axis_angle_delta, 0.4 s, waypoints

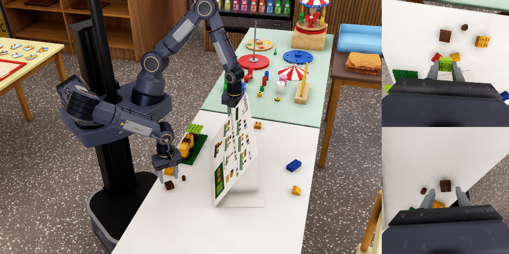R 477 -37 54, 0 -1 -100, -22 -98 1, 52. L 355 431 82, 0 0 -100, 83 55 0, 31. Base. Camera 1469 -619 1118, -66 47 -58, 61 79 -5

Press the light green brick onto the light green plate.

right position: 0.0 0.0 0.0
left position: -5.1 -13.1 3.0; rotation: -0.33 0.07 -0.94 1.1; gripper: 2.1
base: 0.0 0.0 0.0
